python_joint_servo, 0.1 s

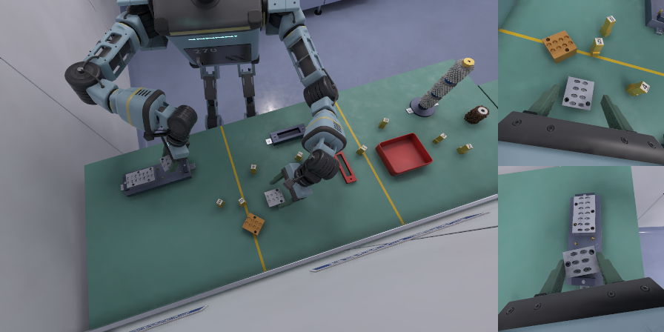R joints 128 24 -101 97 -108 105 133, 565 -186 894, 25 -49 -84, -89 -45 0, 55. L joints 94 24 -38 57 -103 86 -56, 690 195 848, 15 -58 -80, -96 -27 1, 78. Torso joints 347. Base. Camera 912 125 1647, -38 -3 -92, 4 100 -5
right.servo_j([2.239, 0.427, -1.759, 1.693, -1.891, 1.828, 2.329])
right.gripper.move(0.055)
left.servo_j([1.635, 0.422, -0.660, 0.998, -1.793, 1.496, -0.981])
left.gripper.move(0.078)
torso.move(0.347)
base.move(0.000, 0.000, 0.000)

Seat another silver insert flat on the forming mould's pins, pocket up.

right.servo_j([2.291, 0.415, -1.845, 1.621, -1.792, 1.805, 2.434])
right.gripper.move(0.045)
left.servo_j([1.634, 0.423, -0.659, 1.002, -1.793, 1.497, -0.979])
